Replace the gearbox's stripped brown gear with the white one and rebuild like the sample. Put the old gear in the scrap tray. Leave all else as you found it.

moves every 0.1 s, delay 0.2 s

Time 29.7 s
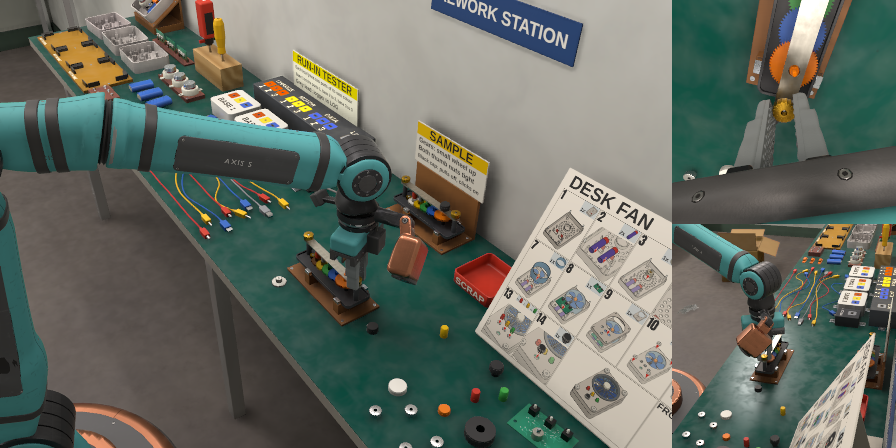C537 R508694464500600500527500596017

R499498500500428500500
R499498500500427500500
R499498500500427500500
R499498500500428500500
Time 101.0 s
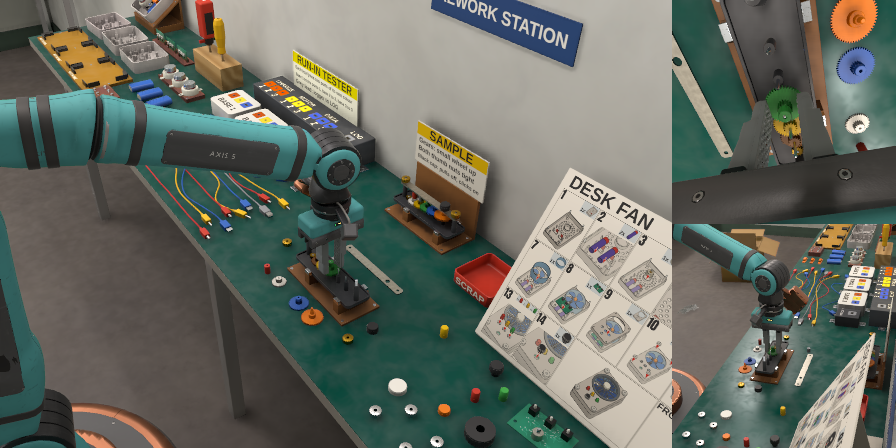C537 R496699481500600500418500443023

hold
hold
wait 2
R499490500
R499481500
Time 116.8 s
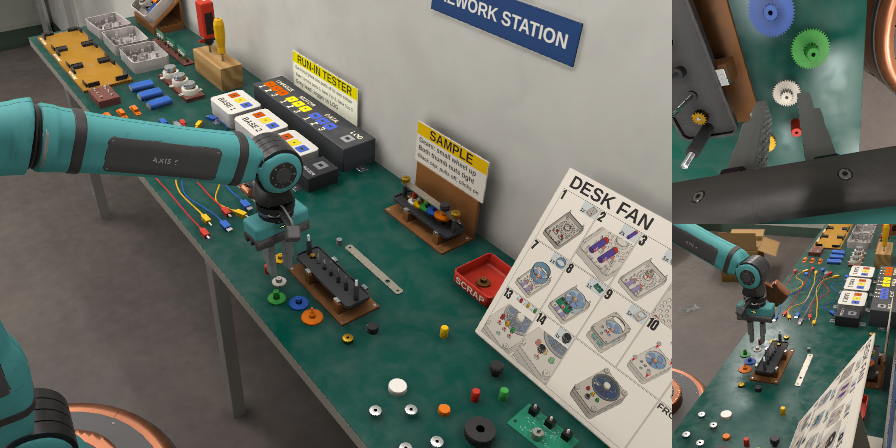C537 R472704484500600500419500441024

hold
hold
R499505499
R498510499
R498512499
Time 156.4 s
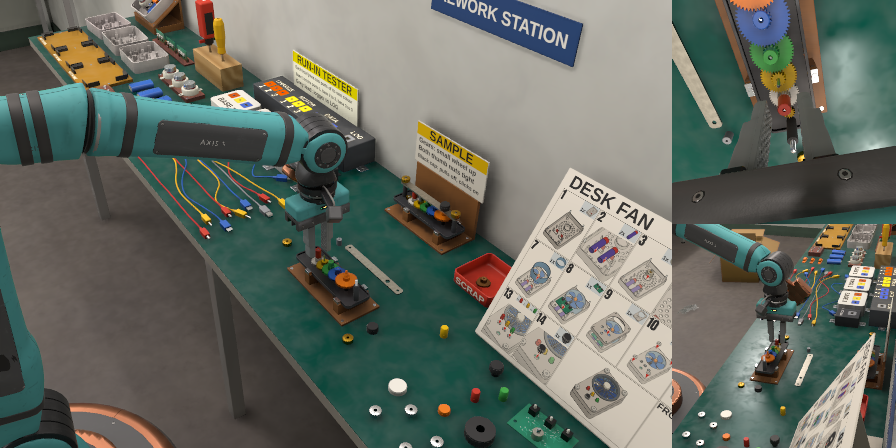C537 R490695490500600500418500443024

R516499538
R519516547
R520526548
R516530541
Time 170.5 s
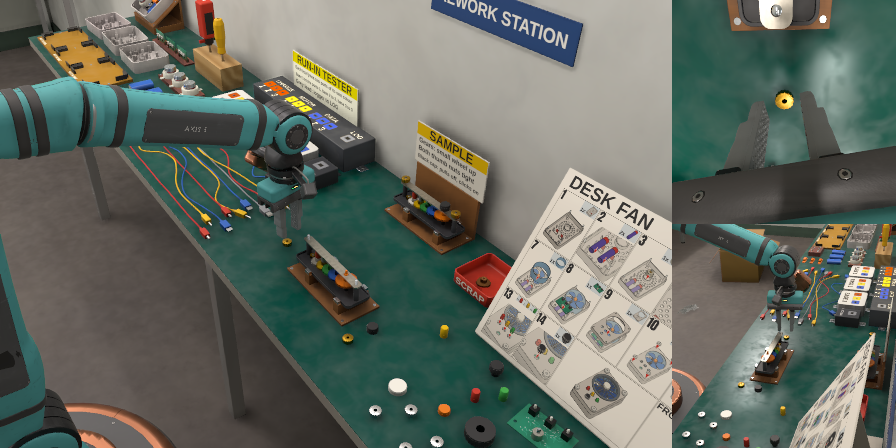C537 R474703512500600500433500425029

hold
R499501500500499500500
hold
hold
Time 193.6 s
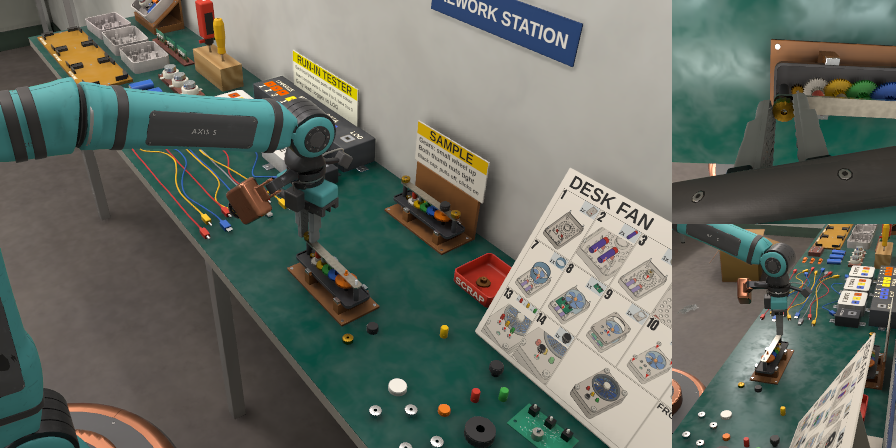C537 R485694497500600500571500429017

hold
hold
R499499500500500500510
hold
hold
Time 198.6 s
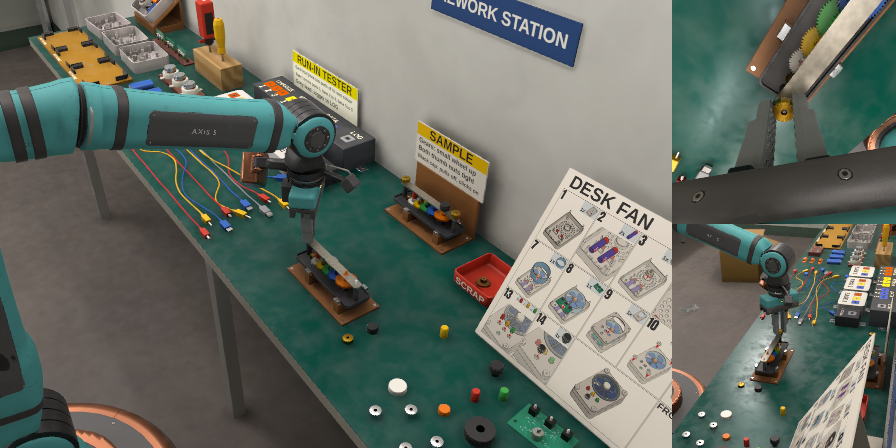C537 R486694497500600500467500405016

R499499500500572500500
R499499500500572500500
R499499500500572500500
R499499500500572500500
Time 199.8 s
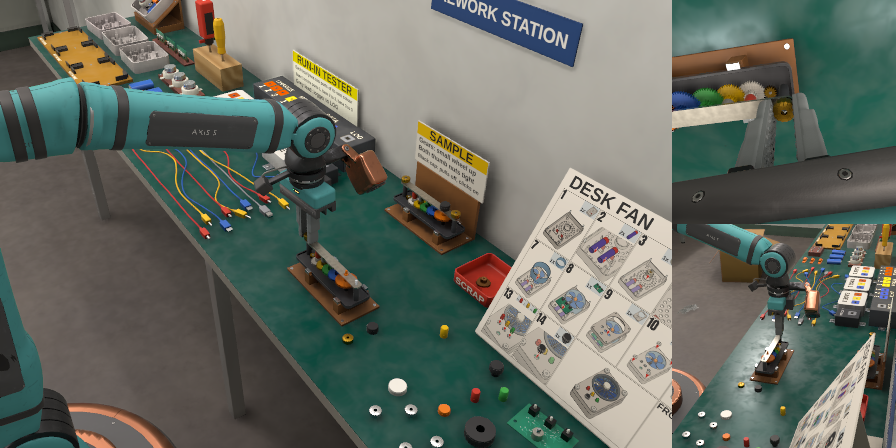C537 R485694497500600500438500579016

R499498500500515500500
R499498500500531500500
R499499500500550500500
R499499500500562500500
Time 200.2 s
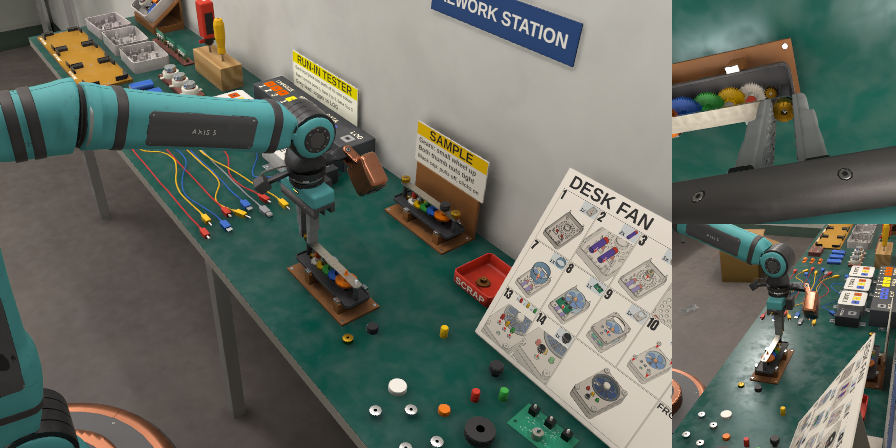C537 R485694497500600500450500587016

R499499500500569500500
R499499500500570500500
R499498500500563500500
R499498500500553500500
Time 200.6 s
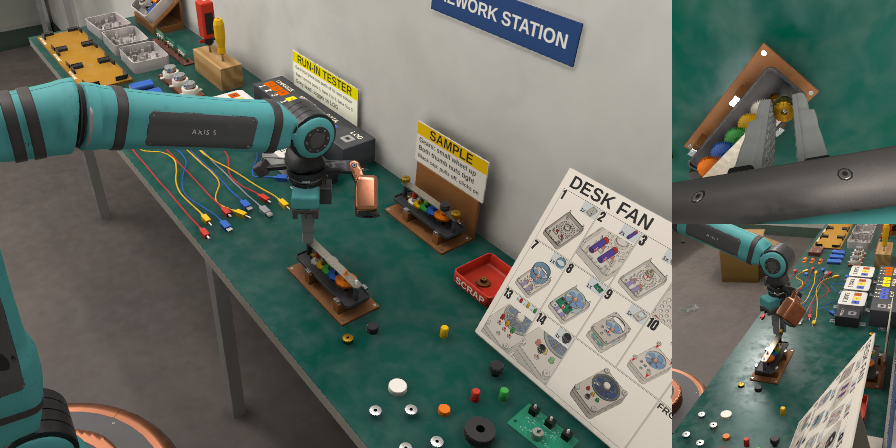C537 R485694497500600500522500598016

R499498500500534500500
R499498500500518500500
hold
hold
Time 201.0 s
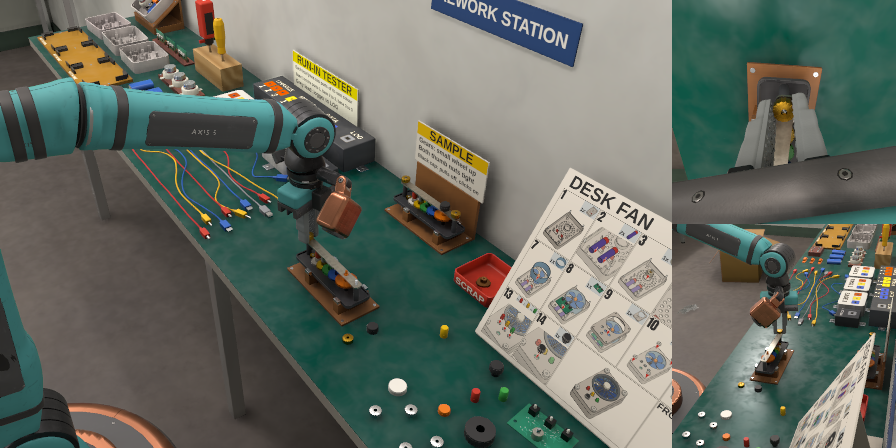C537 R485694497500600500565500576016

hold
hold
R499498500500514500500
R499498500500531500500
R499498500500550500500
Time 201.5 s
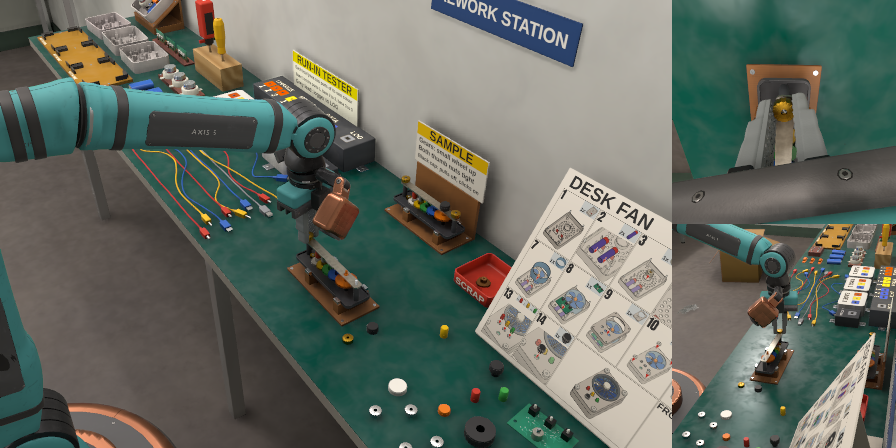C537 R485694497500600500566500575016

R499498500500562500500
R499498500500568500500
R499498500500570500500
R499498500500564500500
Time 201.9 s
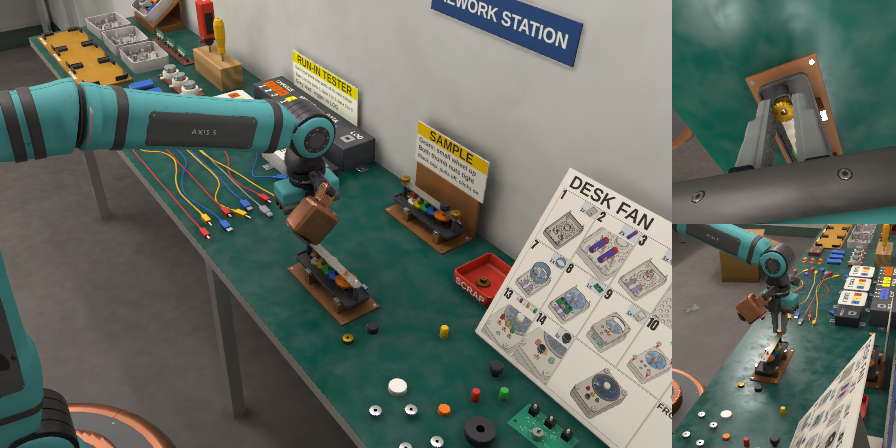C537 R485694497500600500596500528016

R499498500500555500500
R499498500500536500500
hold
hold
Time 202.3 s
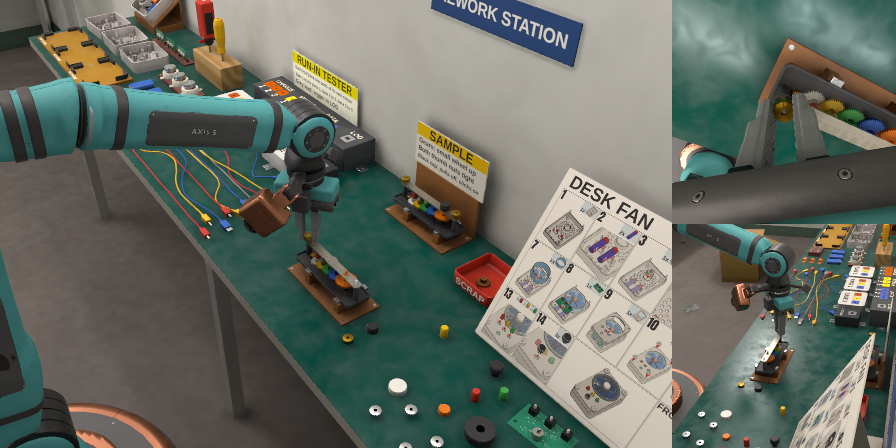C537 R485694497500600500592500460016

hold
hold
R499498499500502500510
hold
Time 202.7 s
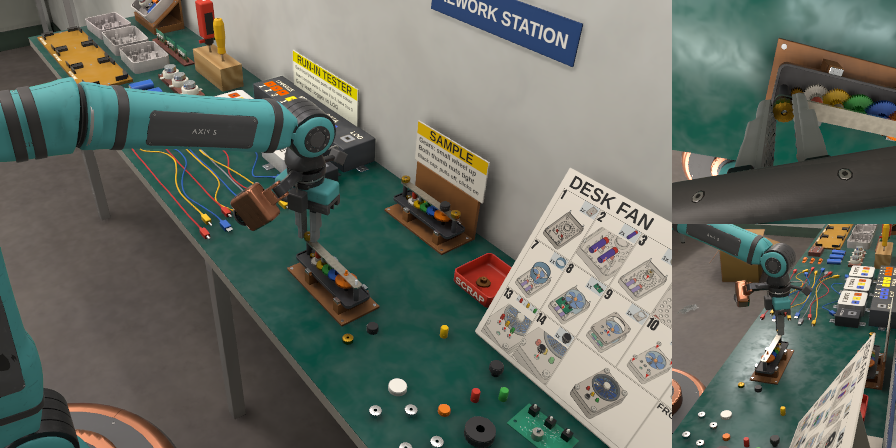C537 R486694497500600500588500452016

hold
hold
R499499500500498500500
R499499500500481500500
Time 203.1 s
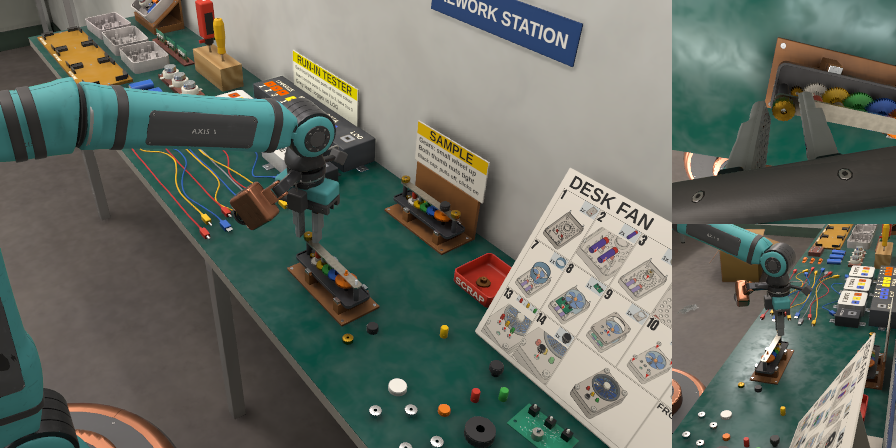C537 R486694497500600500587500451026

R499499500500462500500
R499499500500448500500
R499499500500446500500
R499499500500460500500
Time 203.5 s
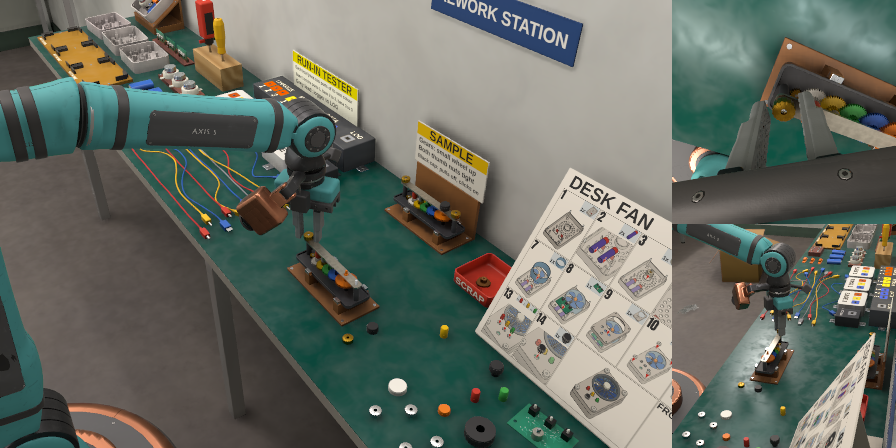C537 R486694497500600500598500482026

hold
hold
R499499499500499500473
hold
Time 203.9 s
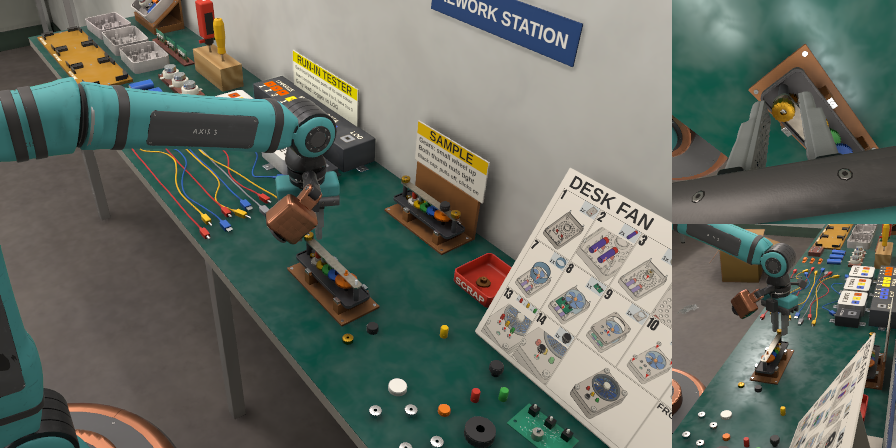C537 R486694497500600500598500517026

hold
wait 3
R499499500500516500500
R499499500500532500500
R499499500500552500500
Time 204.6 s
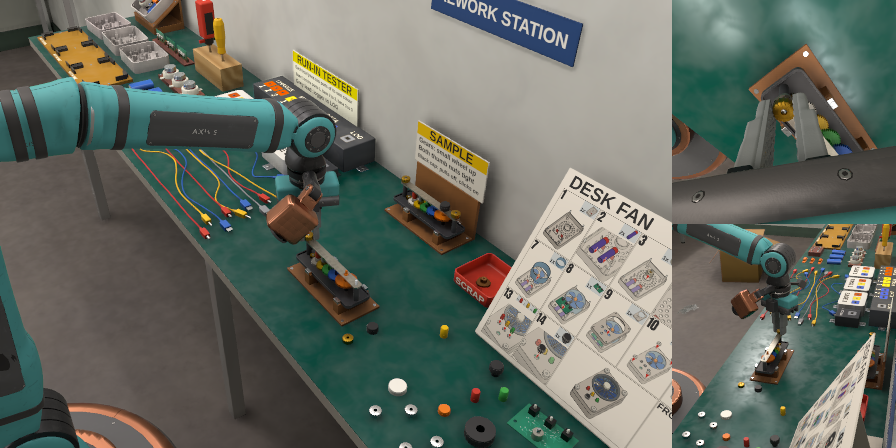C537 R485694497500600500599500517017

R499499500500562500500
R499499499500562500500
R499499499500554500500
R499499499500537500500
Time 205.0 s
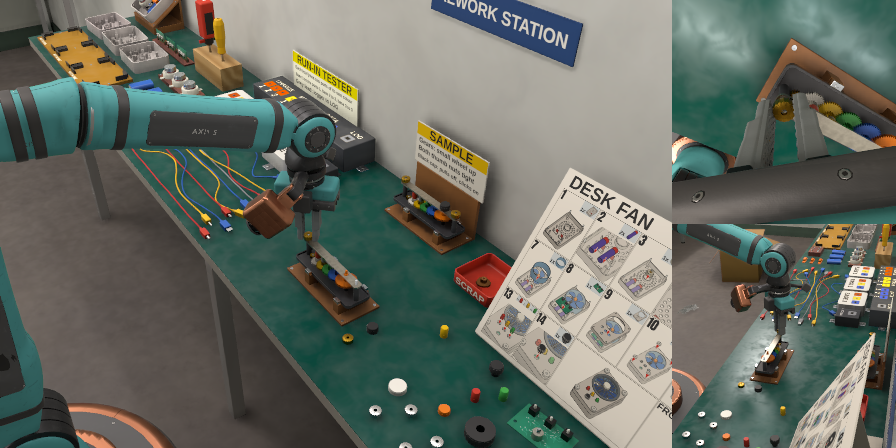C537 R485694497500600500592500461017

hold
R499499500500508500500
hold
hold
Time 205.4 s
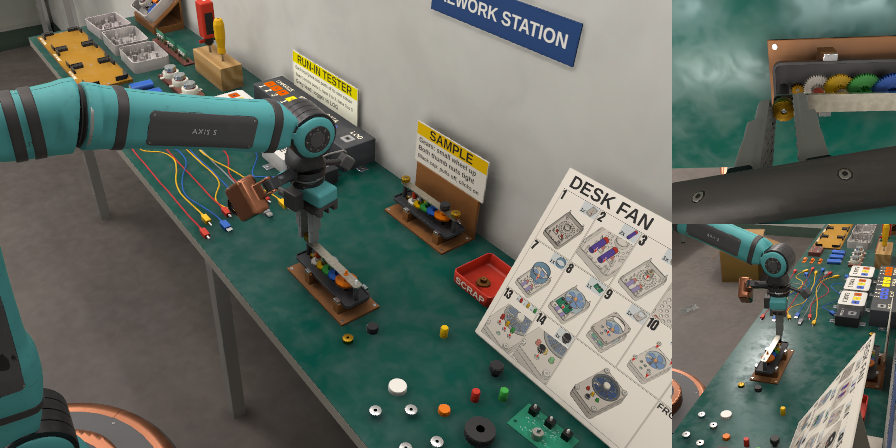C537 R485694497500600500570500429017

hold
R499499500500501500510
hold
hold
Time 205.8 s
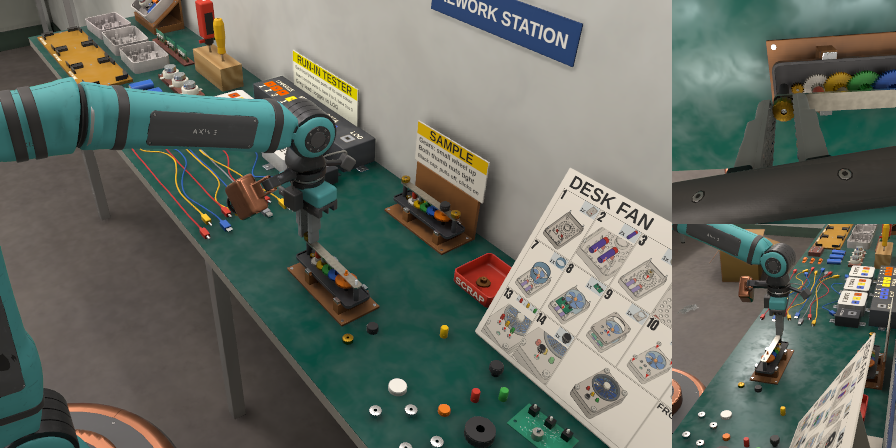C537 R485694497500600500570500428027

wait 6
R499499499
hold
hold
R499490500500500499503
R500481498500498500500
R502474490501491500500
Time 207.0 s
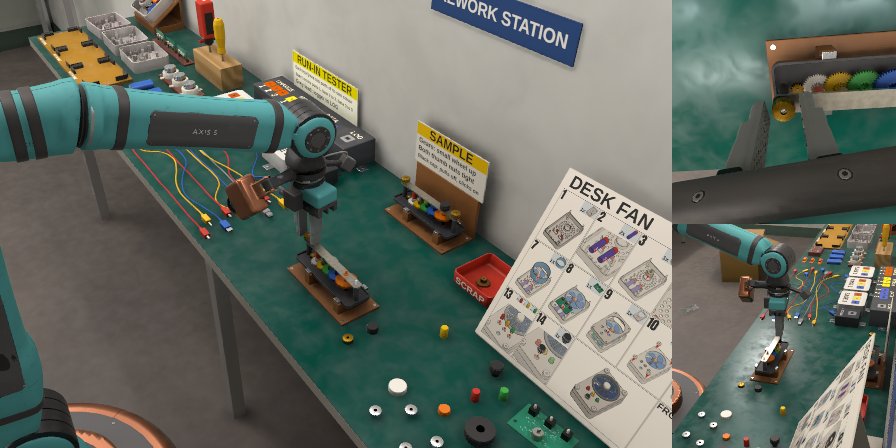C537 R485694497500600500569500428030

R506474480501484500500
R510483467500479500500
R514491458500477499500
R516501452499476500500
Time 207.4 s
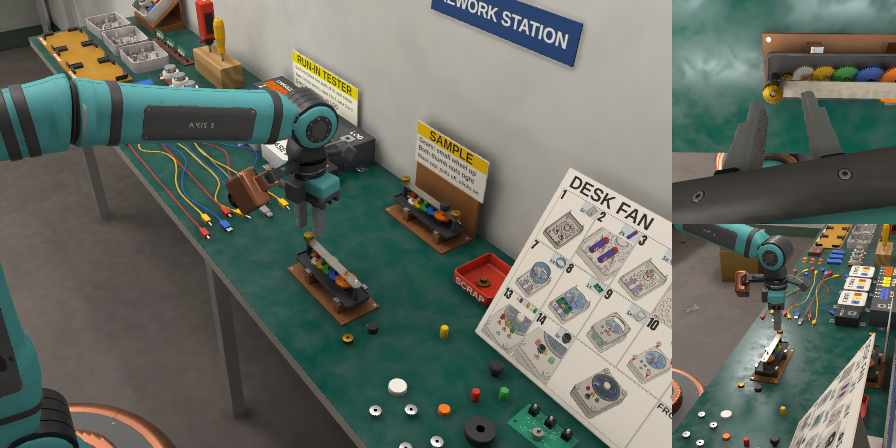C537 R487686491500600501579501438030

R517506451500475500500
R516510451499475500500
R516513452500475499500
R515516452499475499500
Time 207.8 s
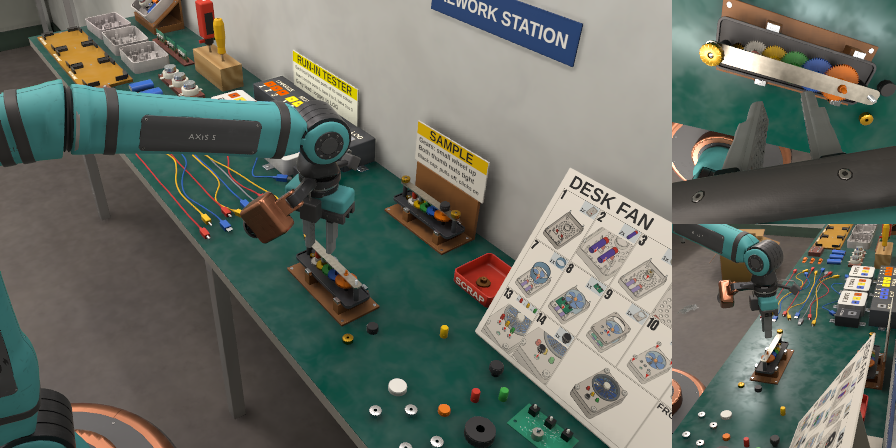C537 R493687476499600501593501463030

R516519453499475499500
R515521454499475500500
R515523455499475500500
R513526459500475500500
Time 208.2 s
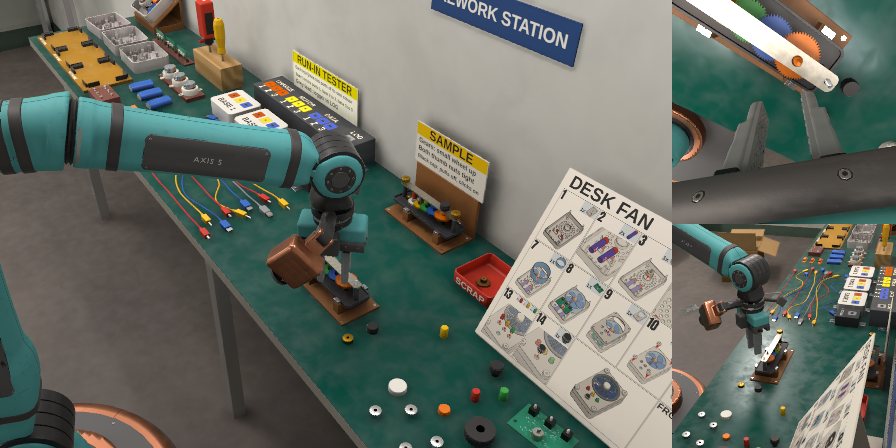C537 R499693460500600500600500492030

R511527465500475499500
R507524476500476499500
R504519485499476499500
R501512493499476499500
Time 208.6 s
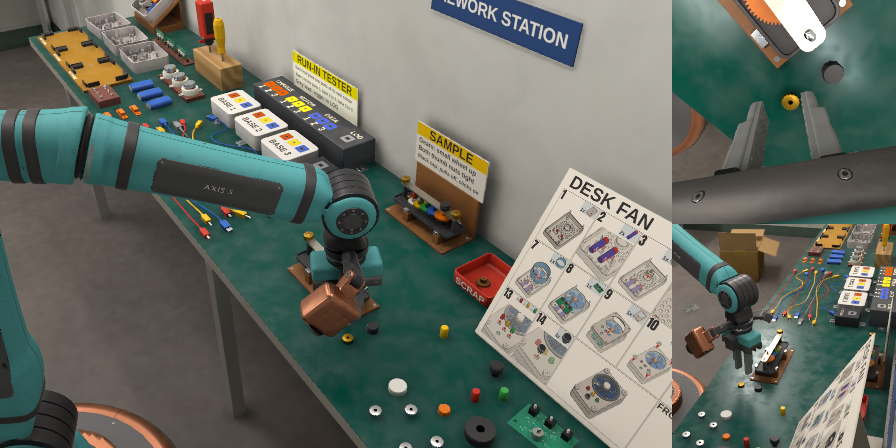C537 R503702448499600501598500521030

R500507497499477499500
R499502499500484499500
R499500500
hold
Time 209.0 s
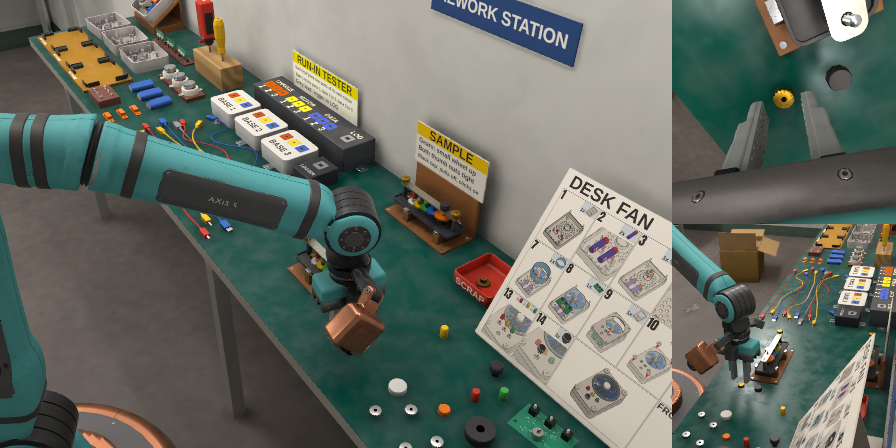C537 R504706446500600500589500545030

hold
R499499500500500500500
hold
R499502500
R499507500
R498512500
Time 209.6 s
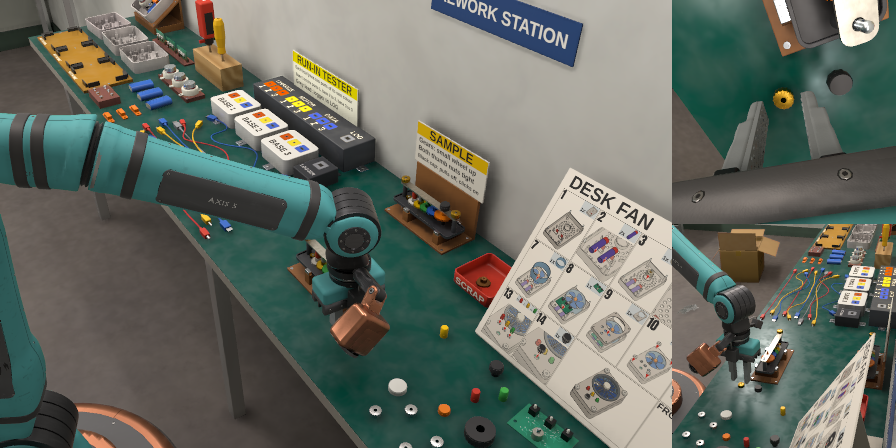C537 R504706446500600500588500547030

R498512500
R498510500
R499506500
hold
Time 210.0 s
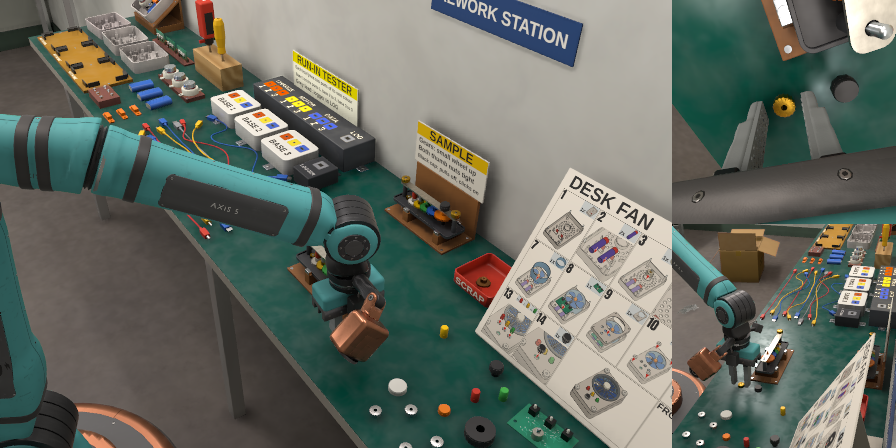C537 R504710446500600500588500547030

hold
hold
R499499500500500500470
hold
hold
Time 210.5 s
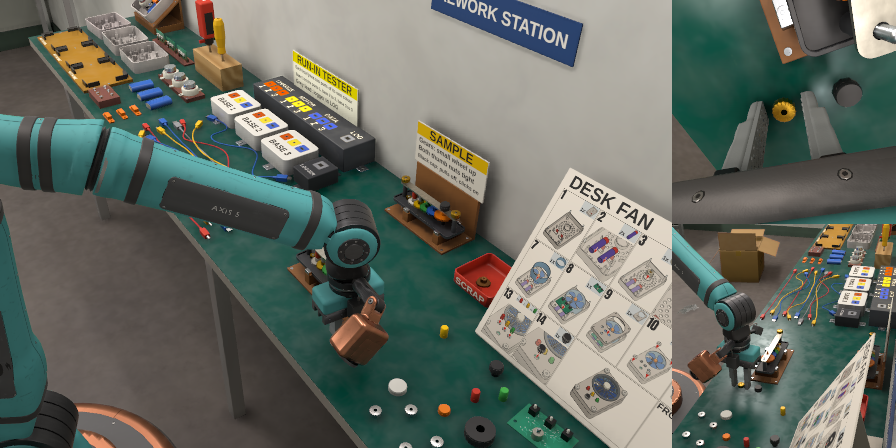C537 R504711446500600500588500547030

hold
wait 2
R499490500500497500500
R499480501500492500500
R500465505500486500500
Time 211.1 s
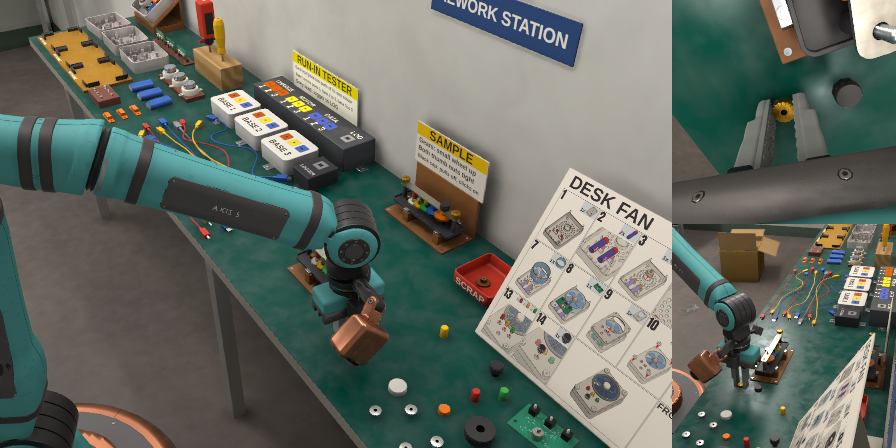C537 R504711446500600500588500548017

R501456512500480500500
R504452523500477500500
R506455533500475500500
R507465538500475500500
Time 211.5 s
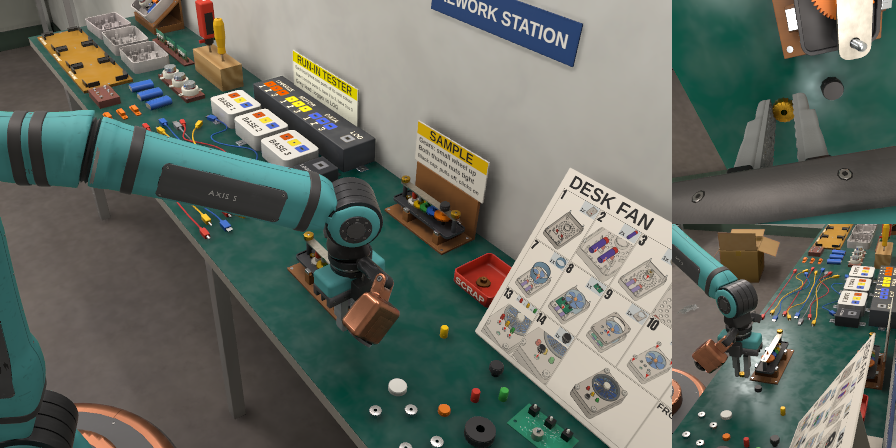C537 R505698450500600500577500564017

R507477537500475500500
R505489529501475500500
R503498519501475500500
R501502511501475499500
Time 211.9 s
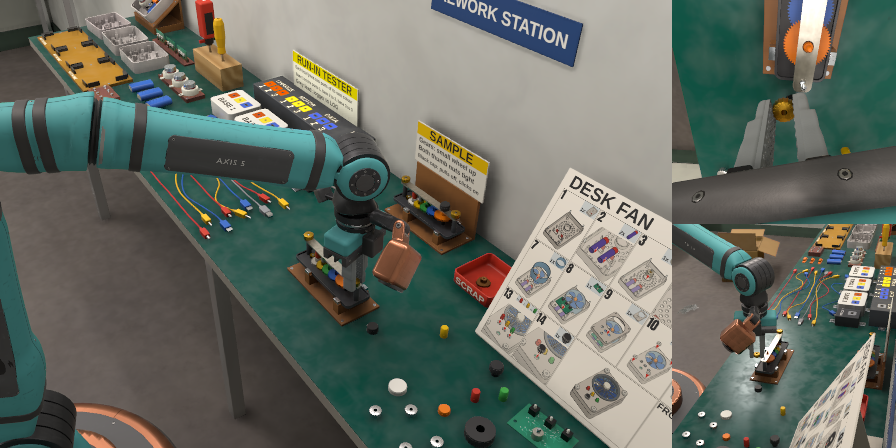C537 R507689462500600499555501584017

R500503505500474499500
R499501502500468499500
R499500500500460500500
R499499500500448500500
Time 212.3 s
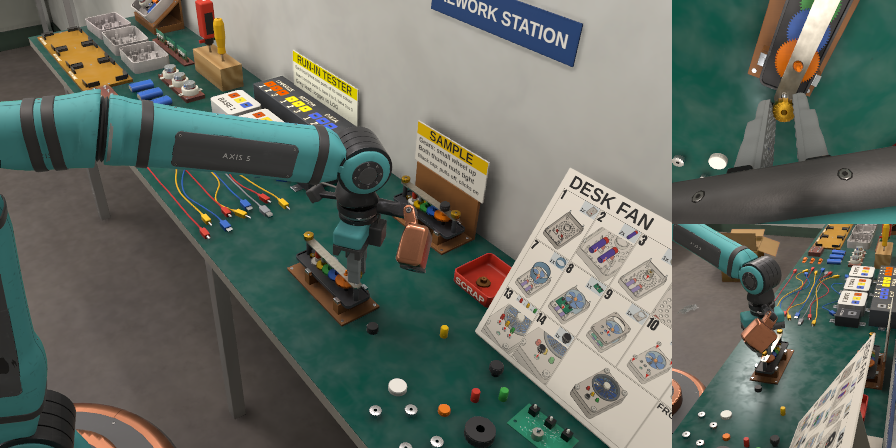C537 R508690465500600500526500596017

R499499499501438500500
R499499500501432500500
R499498499501429500500
R499498500500428500500
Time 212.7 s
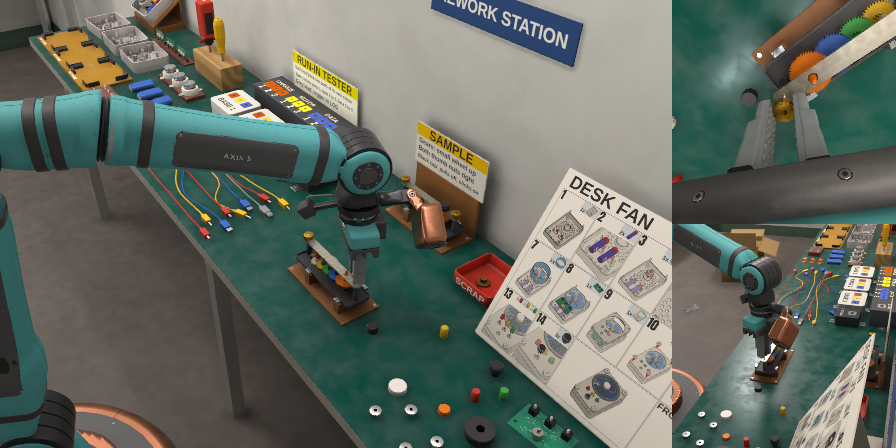C537 R508690464500600500461500592017

R499498500500428500500
R498499500500428500500
R498499500500428500500
R498499500501428500500
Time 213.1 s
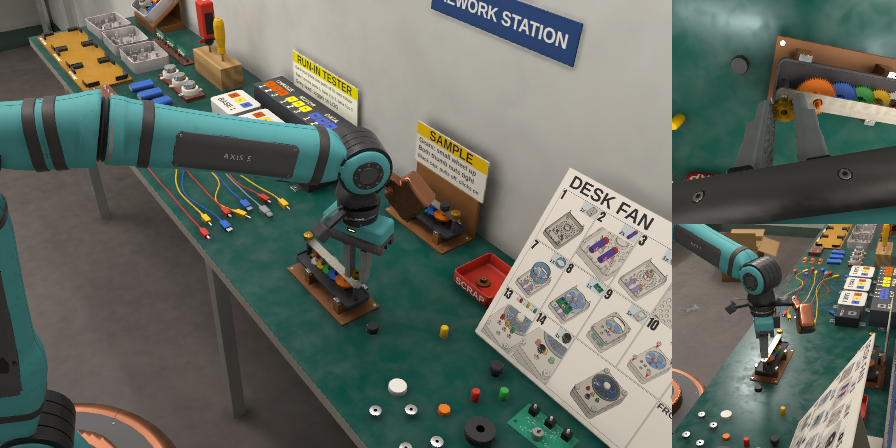C537 R508690465500600500406500533017

R499498500500428500500
R499498499500428500500
R499498499500428500500
R499499500500428500500
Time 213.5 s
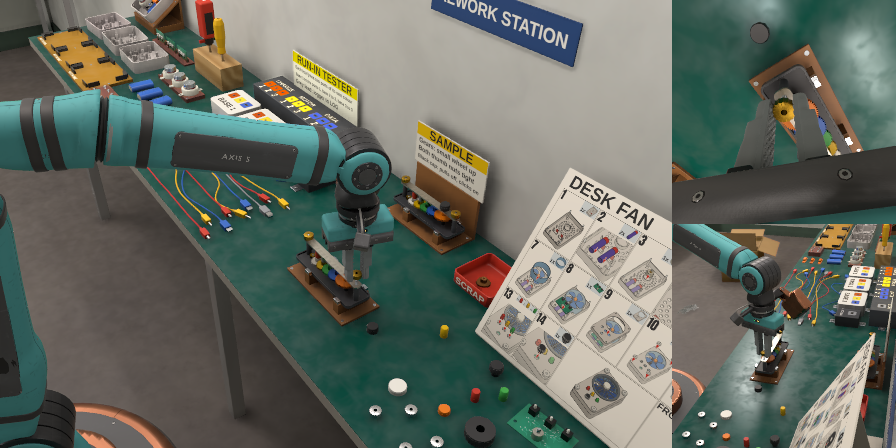C537 R508690465500600500412500452017

R499499500500429500500
R499499500500436500500
R499499500500446500500
R499498500499465500500
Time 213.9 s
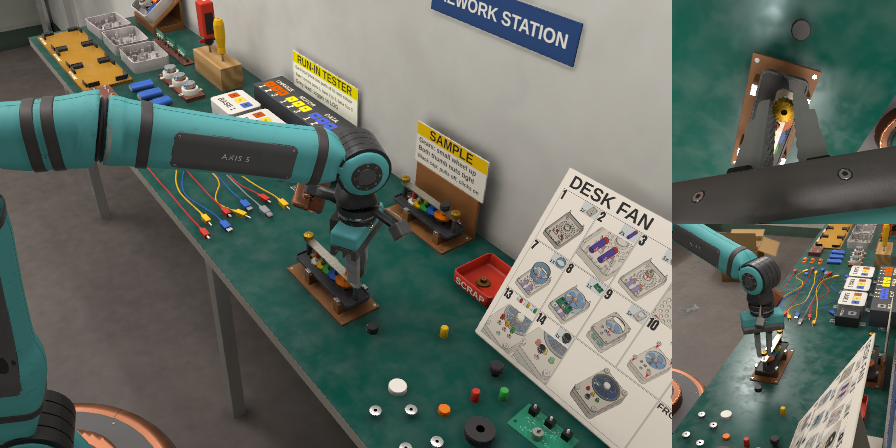C537 R508690464500600501474501403017

R499499500499482500500
hold
hold
hold
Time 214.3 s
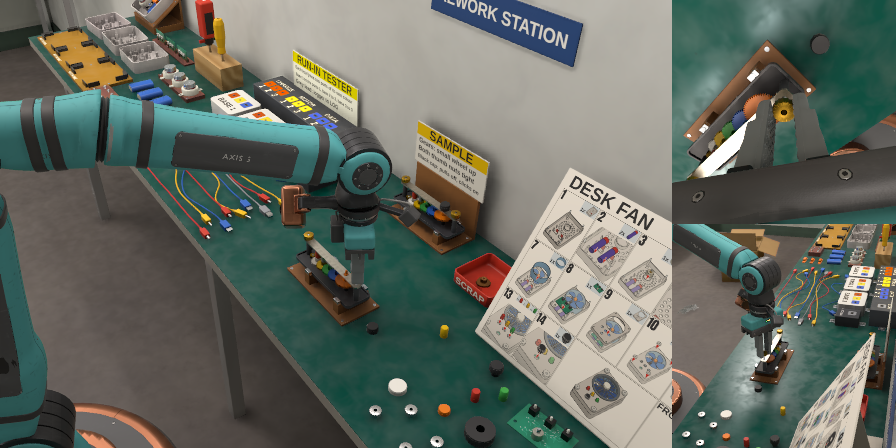C537 R508690464500600500505500400017

R499502500
R499506500
R499508500
R499506500
hold
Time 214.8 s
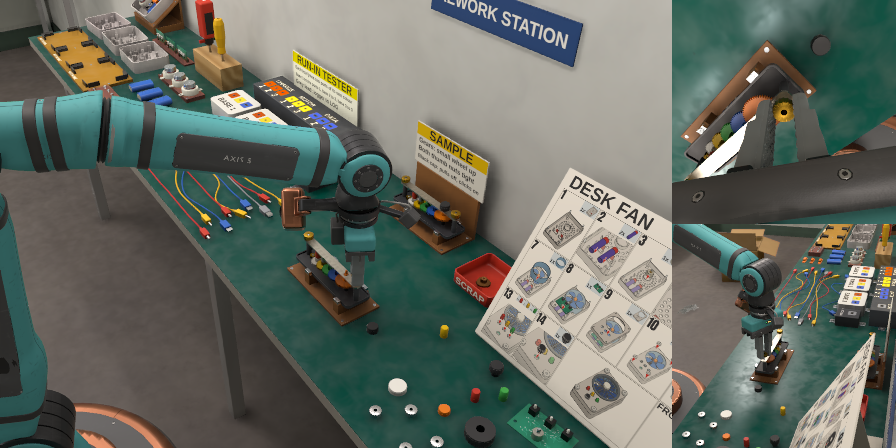C537 R508692464500600500505500400017

hold
hold
R499499500500523500500
R499499500500546500500
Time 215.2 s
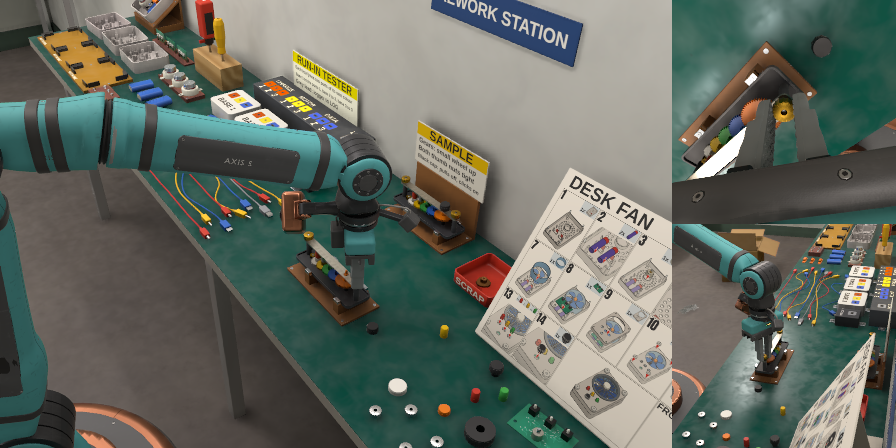C537 R508693464500600500505500400017

R499499500500565500500
R499499500500570500500
R499499500500571500500
R499499500500572500500
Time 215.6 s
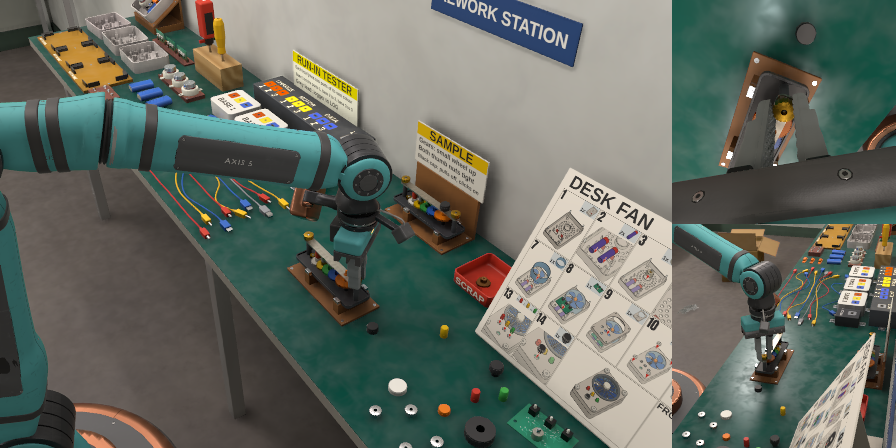C537 R508693464500600500447500415017

R499499500500572499500
R499499500500572499500
R499499500500572499500
R499499500500572499500
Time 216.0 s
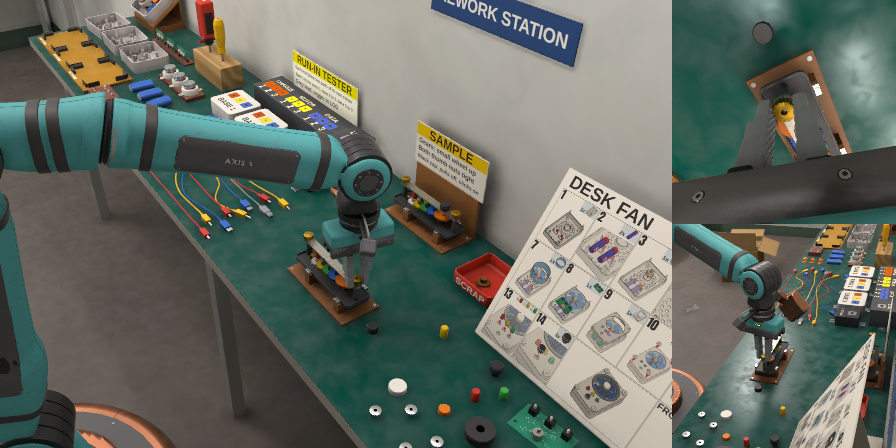C537 R508693464500600500402500482017

R499499500500572500500
R499499500500572500500
R499499500499572500500
R499499500499572499500
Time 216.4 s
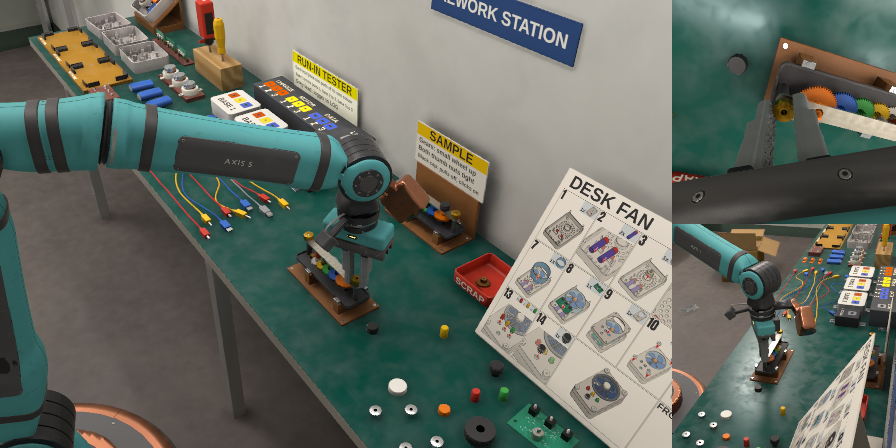C537 R508693464499600500421499561017

R499499500499572500500
R499499500499572499500
R499499500499572500500
R499499500499572500500
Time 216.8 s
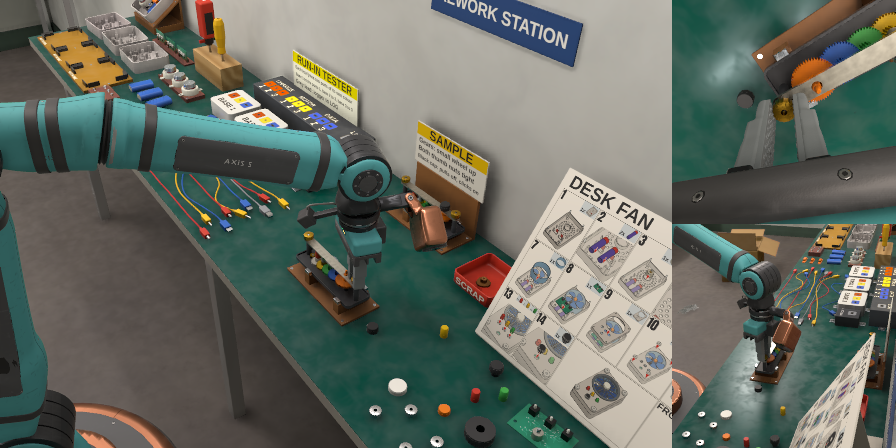C537 R508693464500600501492499600017

R499499500500572500500
R499499500499572500500
R499499500499572500500
R499499500500572500500
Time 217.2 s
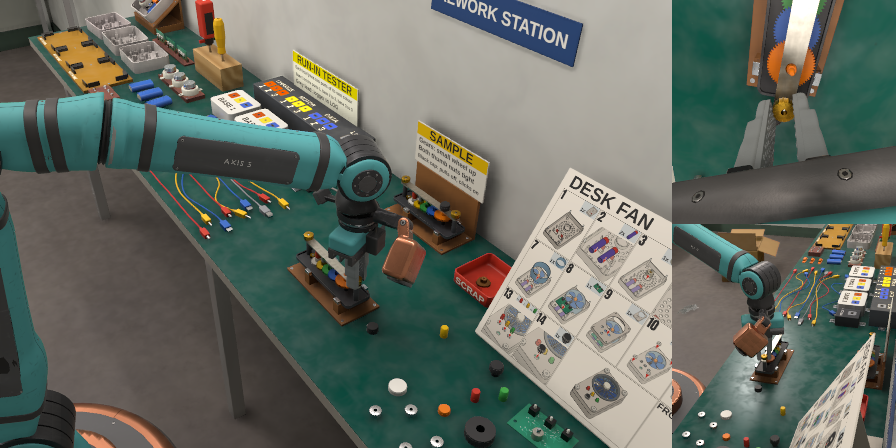C537 R508693465500600501569500572017

R499499500500573500500
R499499500500573500500
R499499499500572500500
R499499499500572500500
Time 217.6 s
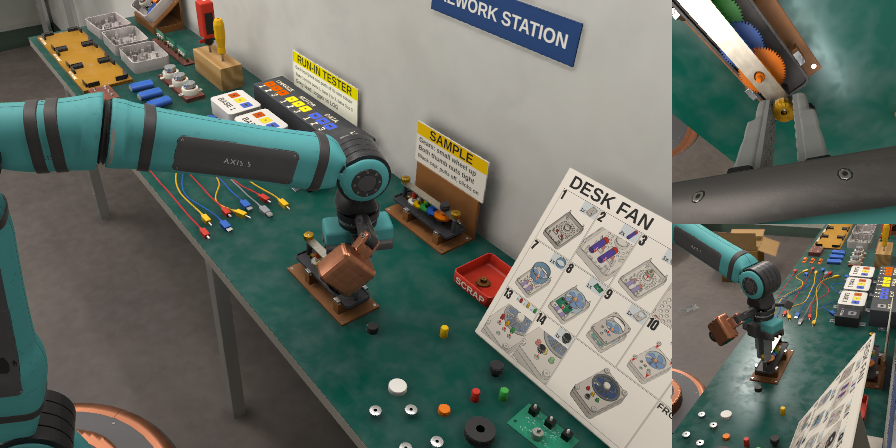C537 R508693465500600500600500497017

R499499499500572500500
R499499500500568500500
R499499500500549500500
hold
